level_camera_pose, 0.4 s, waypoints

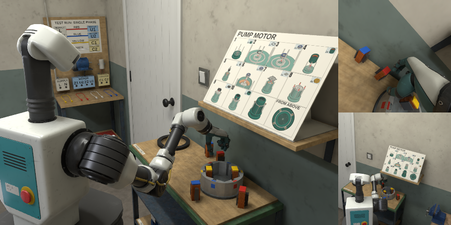R 207 577 1139, 15 99 2, 87 -14 48, 49, tips 14 15 124, 24 79 126, 6 79 126, -10 40 66, -22 39 59. Base. Camera 693, 0 33 94, 100 1 0
R552644535515599502587486548049t500500500i500500500m500500500r500500500l500500500 B500500500

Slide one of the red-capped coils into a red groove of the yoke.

R557644543510599501598490515049l501500499
